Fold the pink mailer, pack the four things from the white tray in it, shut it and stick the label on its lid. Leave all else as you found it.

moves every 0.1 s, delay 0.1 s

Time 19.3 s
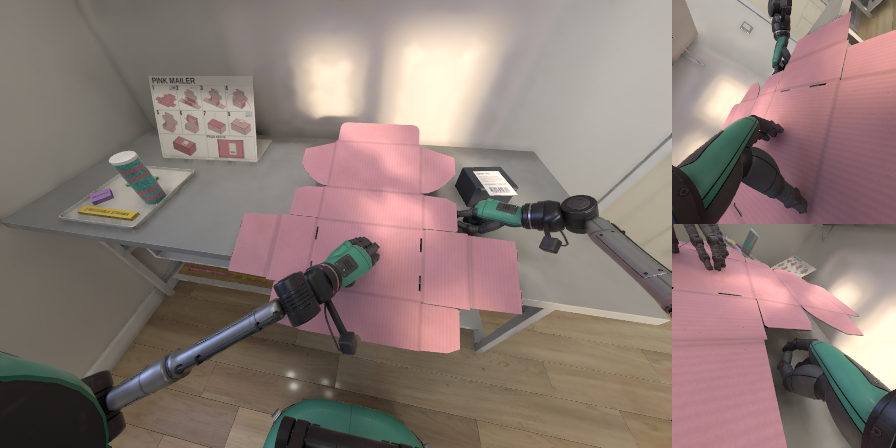C546 R586624355475594521428467561000t533578595i529610621m505540564r491537559l478538554e608574252 L510619322508587548421535450096t514512623i521394624m503392626r487393622l472396602e410599254 E510538

R462504516505498506500 L498508504499500500500t503498501
R466501514504497505500i499500500 L498508504496500500500m502502500
R473499509504496506500 L498508505492500501500
R481496505505495506500 L498507506488500502500m502503500
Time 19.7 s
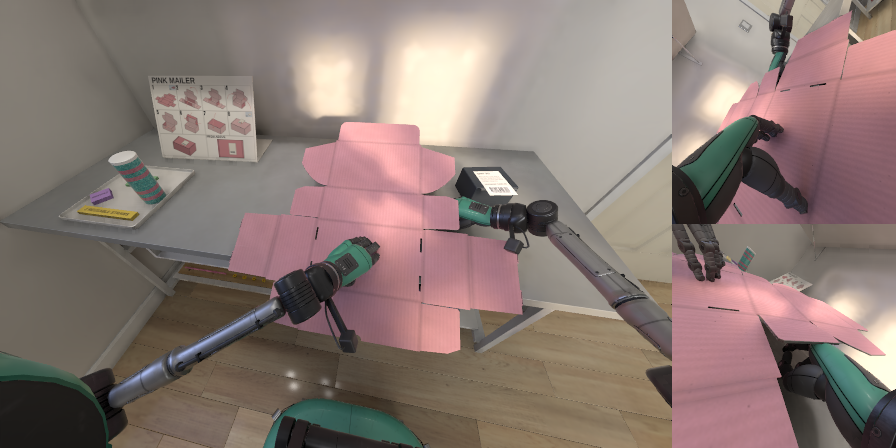C546 R571625361465590527429456555000t533578595i529610621m505540564r491537559l478538554e601579256 L510619322507589546421533449096t514513623i521394624m503392625r487393622l472396602e411599254 E510538

R488495501505494507500 L499507507483500503500t503498501m502504501
R492494498505494508500 L499507507480500503500
R494492496505493508500i501501500 L499508507479500504500m501504502
R494490494505492507500 L499509505479499505500t502497501m501504502
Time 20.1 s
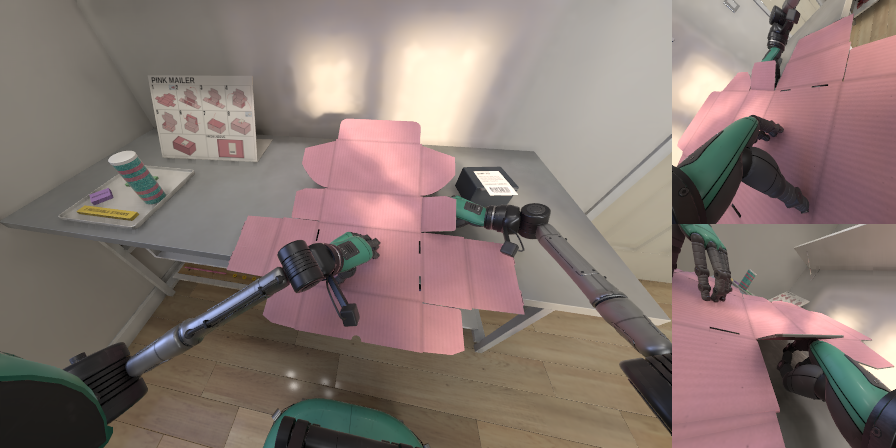C546 R565624360454584529431445546000t533578595i526607622m505540564r491537559l478538554e597581257 L510619323505597525420519444096t516512623i521394624m505393624r487393622l472396602e413598262 E510538

R495488492505490506500i503504499 L498509504481499505500t499500500m500503503
R495486488503488504500i503503499 L498510503483500505500m500503503
R495484485501486501500 L498510502487500504500t498502499
R496485482499486497500i504506497 L498508500492499504500m500503503
